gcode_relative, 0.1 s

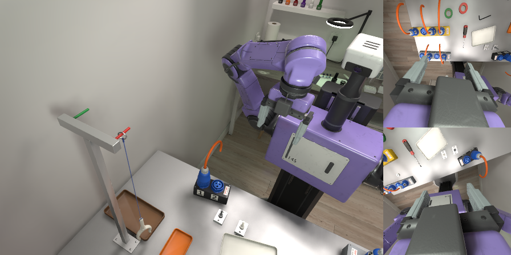R 348 -99 481, 0 0 -100, 0 -100 0, 94. L 453 312 518, 0 0 -100, 0 -100 0, 94. Base. Camera 877 23 905, -58 -47 -66, -65 76 3

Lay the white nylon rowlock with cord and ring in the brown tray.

M100 (base) -0.3 0.0 0.0
